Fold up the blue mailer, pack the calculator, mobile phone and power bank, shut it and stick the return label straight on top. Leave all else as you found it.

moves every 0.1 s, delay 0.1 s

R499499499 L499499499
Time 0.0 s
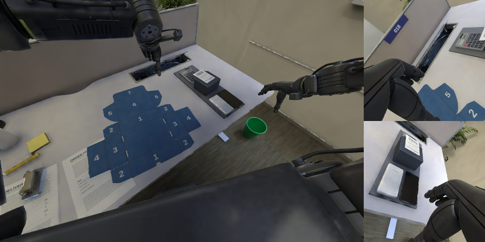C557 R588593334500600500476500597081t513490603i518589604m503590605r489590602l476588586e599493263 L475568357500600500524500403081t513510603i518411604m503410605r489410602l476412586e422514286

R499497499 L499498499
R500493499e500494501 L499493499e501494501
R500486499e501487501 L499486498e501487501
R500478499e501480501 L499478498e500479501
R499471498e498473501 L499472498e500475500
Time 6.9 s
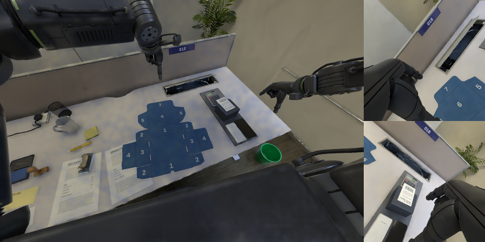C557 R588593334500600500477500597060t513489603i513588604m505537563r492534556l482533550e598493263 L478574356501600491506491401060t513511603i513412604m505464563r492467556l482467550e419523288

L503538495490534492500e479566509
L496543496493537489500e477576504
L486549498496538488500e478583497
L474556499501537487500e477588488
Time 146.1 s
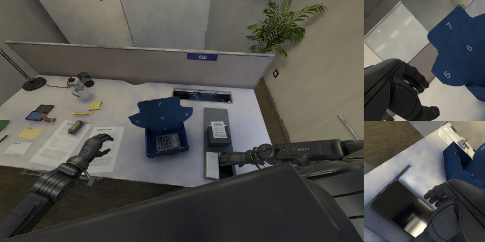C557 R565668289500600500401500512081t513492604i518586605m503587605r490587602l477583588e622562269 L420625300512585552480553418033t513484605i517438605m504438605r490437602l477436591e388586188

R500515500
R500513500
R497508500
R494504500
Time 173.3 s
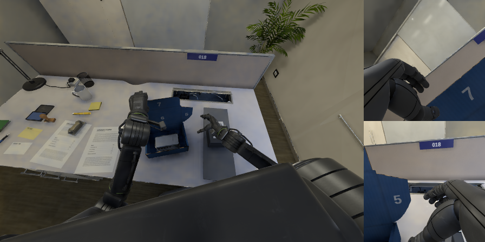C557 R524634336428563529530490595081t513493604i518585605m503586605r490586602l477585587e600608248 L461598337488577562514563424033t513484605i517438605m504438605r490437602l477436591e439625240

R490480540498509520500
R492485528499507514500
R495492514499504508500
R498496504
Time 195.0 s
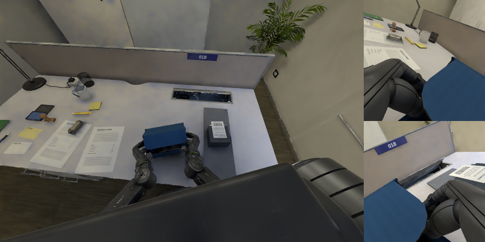C557 R505650324444547569577499563003t511530604i519546606m504544605r490549602l477540592e565623228 L451650313523547585596501473002t512469604i519453607m504455606r489448601l477460592e421621209

Rm500496498
Lt501495499i498509497m500502499
Lt500498500i499503499m500501500
Lt500501500i500499500m500499500
Lt500501500i500499500m500498500r500498500l500498500
Rt503508498 Lt500502500i500499500m500498500r500497500l500497500
Lt500502500i500498500m500498500r500496500l499496500
Lt500506500i500494499m500493500r500494500l500493500
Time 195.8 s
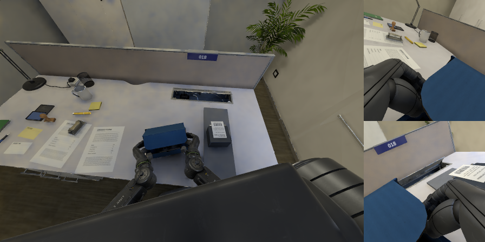C557 R505650324444547569577499563002t512530604i519546606m504544605r490549602l477540592e565623228 L451651313524547585596500473007t512471604i519450607m504453606r489446601l477458592e421621209

Lt500508500i500491498m500490499r500492501l499486500
Lt500506500i499490497r500495501l500486500
Rt503507498i498490496 Lt500503500i498496498r500499501
Li499500500m499499500r500502500l501495500
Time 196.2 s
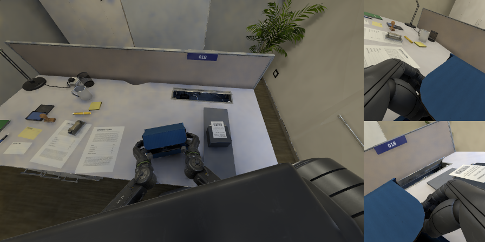C557 R505650324444547568577499563002t513531604i519546606m504544605r490549602l477540592e565623228 L451651313524547585596500472023t512478604i519441605m504443605r489439602l476445592e421621209

Li499503501r500503500
Lr500503500
Ll500499500
L500500499
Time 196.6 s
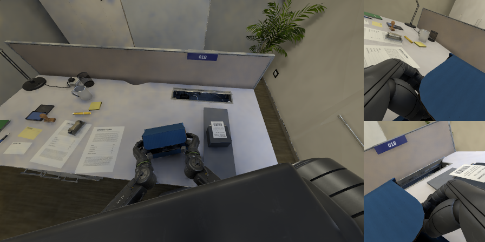C557 R505651324444547568577500564002t514530604i518546606m504544605r490549602l477540592e565623228 L451651313524547585596500472023t512478604i518443605m503443605r489443602l477442592e421621209

L502500492
L504500484
L505499474
L504497469500501501500
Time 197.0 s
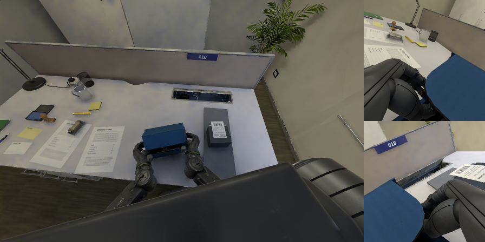C557 R505651324444547568577500564002t514530604i518546606m504543605r490549602l477540592e565623228 L452651309524547585596500472023t512478604i518443605m503443605r489443602l477441592e421620206

L496494474499505505500
L487492483497510510500
L479491491496514514500e459478497
Rt500507498 L477490494495516515500t500503500i500497500m500497500r500497500l500497500
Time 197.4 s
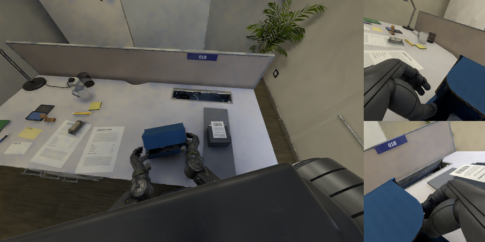C557 R504651324444547568577500564002t514530604i518546606m504544605r490549602l477540592e565623229 L449649302527552581593508464023t512478604i518443605m503443605r489443602l477441592e413616201

L477489495495517516500t500509500i500491500m500491500r500491500l500491500
L478488495495517516500t500514500i500486500m500486500r500487500l500486500
L480485497495517517500t500517500i500483500m500485500r501487501l500486499
L483481499495516516500t500517500i500484500m500484500r500483500l500488498
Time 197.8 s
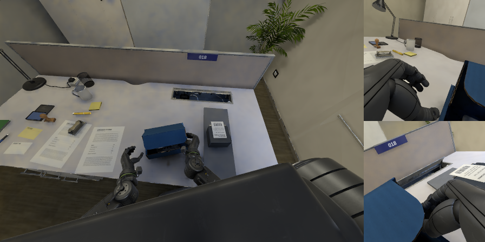C557 R505651324444547568577500564002t513531604i518546606m504544605r490549602l477540592e565623229 L442645300532562572581521446048t512490604i518430606m503430605r489431603l477428592e399606202

L490476503495516516500
L497472506495516516500r500492499
L503470509495517516500l500497499
L507469510495517516500l500497499
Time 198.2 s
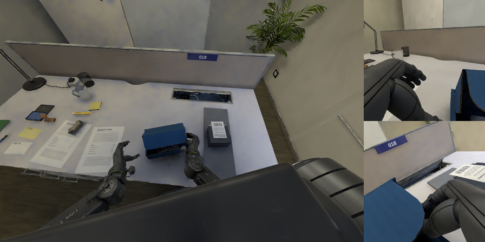C557 R505651324444547568577499564002t513531604i518546606m504544605r490549602l477540592e565623229 L440637301532572562565531431070t512502604i518420606m503420605r489419602l477421590e390598206

L510469511495517516500
L513470512495517517500
L518474513495517517500e491495530
L524479514495517516500e497502534
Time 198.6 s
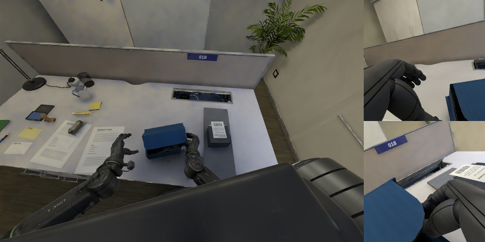C557 R505651324444547568577499564002t513531604i518546606m504544605r490549602l477540592e565623228 L444628305528581551544537418070t512502604i518420606m503420605r490419602l477419589e385595214

L529487514495517516500
L533493514494517516500
L535497513495517516500
L536500513495517516500
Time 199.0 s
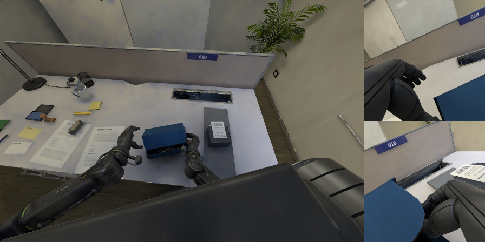C557 R505650324444547568577500564002t513531604i518546606m504544605r490549602l477540592e565623228 L454625309521588541521537410070t512502604i518420606m503420605r490419602l477419589e387599225

L536501512495517516500
L536501511495517517500
L536502511495517517500
Rt500505498i499493497m500498499 L534504511494516516500e521505544
